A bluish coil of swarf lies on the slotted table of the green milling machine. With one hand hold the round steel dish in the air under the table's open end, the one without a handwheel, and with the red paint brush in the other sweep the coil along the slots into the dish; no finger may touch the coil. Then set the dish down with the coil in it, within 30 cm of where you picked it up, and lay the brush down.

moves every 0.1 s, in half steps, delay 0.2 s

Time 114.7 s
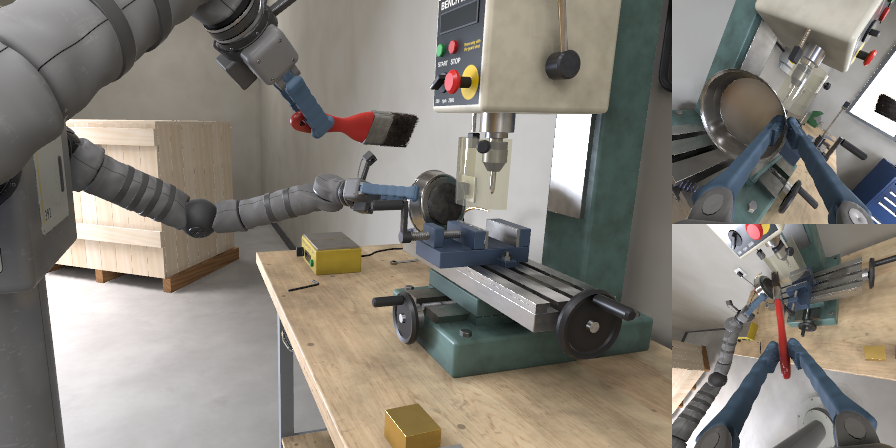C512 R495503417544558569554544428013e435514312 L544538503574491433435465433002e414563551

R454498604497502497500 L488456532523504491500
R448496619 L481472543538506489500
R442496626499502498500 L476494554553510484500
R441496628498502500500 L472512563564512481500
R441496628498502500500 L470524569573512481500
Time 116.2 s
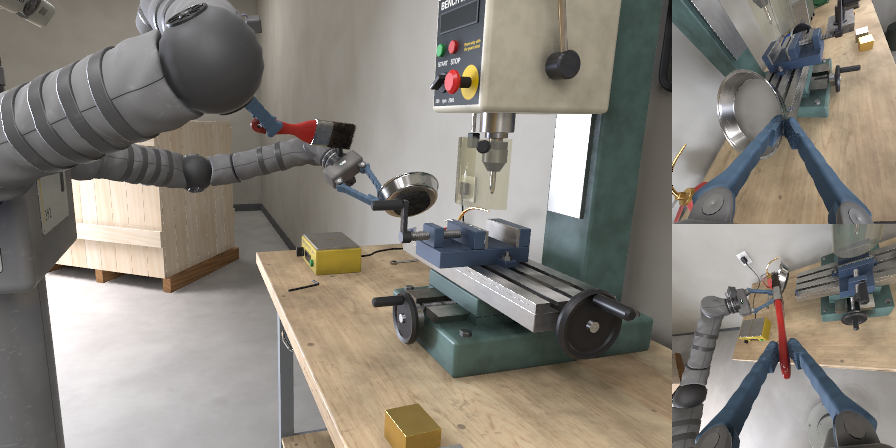C512 R472507484554565553547529417013e471488373 L528551539563548440424554464002e406537574

R571584579453536480500e451430673 L452608587568524490500
R572584574457534481500e440440668 L464614569569524495500
R577582564463530485500 L477620552570522501500
R580578553472522487500 L495618521567524504500
R581576539482514491500e483526586 L509608496560526507500
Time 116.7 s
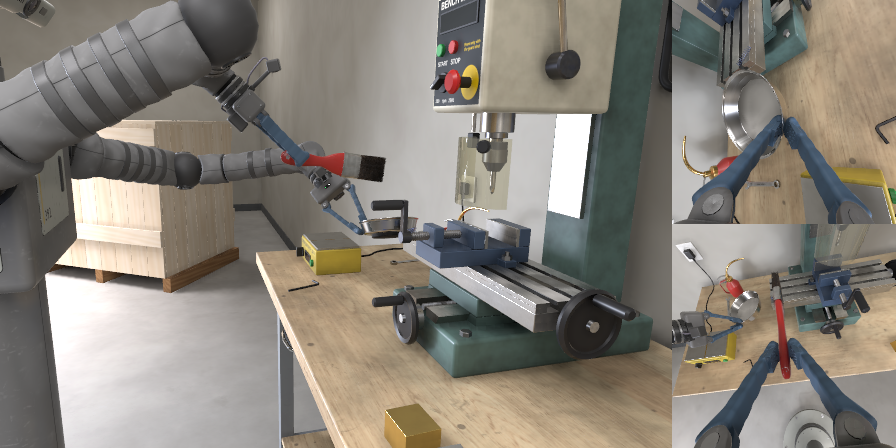C512 R485523501571569517526497404013e464473407 L518573556559569458426566506003e397536581

R583574531e497536555 L521582466546528507500
R583572523 L527556443530532505500
R580570518500500500500 L529528427514532501500
R574564516 L529510423506532501500
R559552513 L525502434500526500500
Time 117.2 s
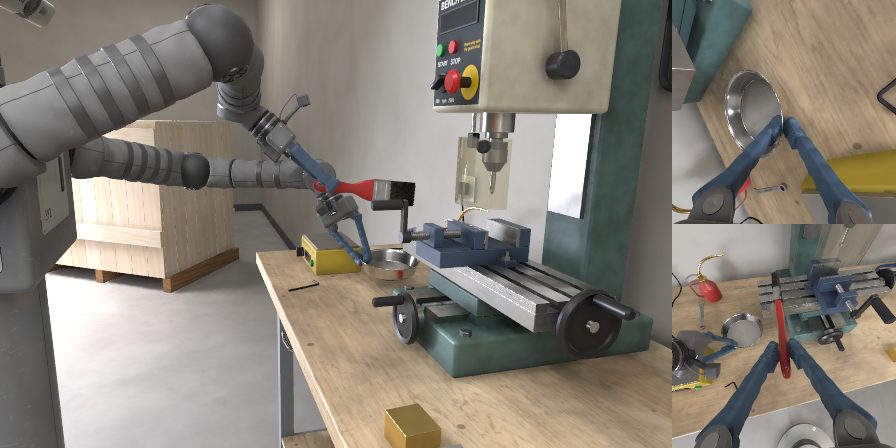C512 R501538508575566503517485403013e460477425 L521591552549584475428555542003e404536576

R543538509 L517498449498518500500
R524522504 L509498471
L503496486
hold
hold
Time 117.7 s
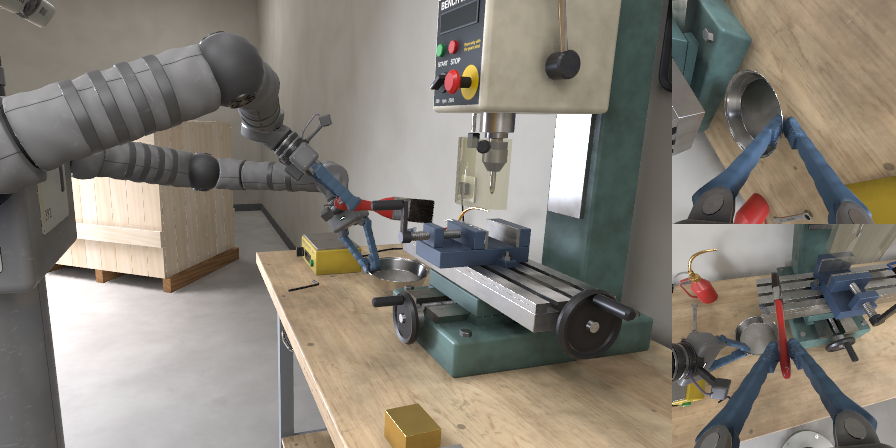C512 R510547511575566503517485403013e463485427 L524592541544584469434554552003e412536569

R500500500 L500498500498502500500
hold
hold
hold
hold
R500504500 L502494500
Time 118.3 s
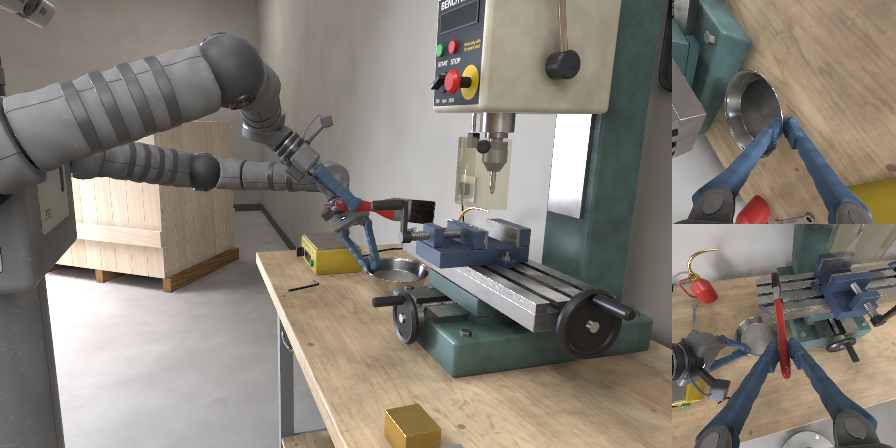C512 R511547510575567503517485403013e463485427 L525592541544584468435554553003e413536568

R500512500 L502490500500504498500
R498522500 L503482503500508498500
R498530501e496502509 L505478503500512498500
R497532503e495502513 L507472504498516500500
R497532505 L507472504498516500500
R496528507500498500500 L508472502499514498500
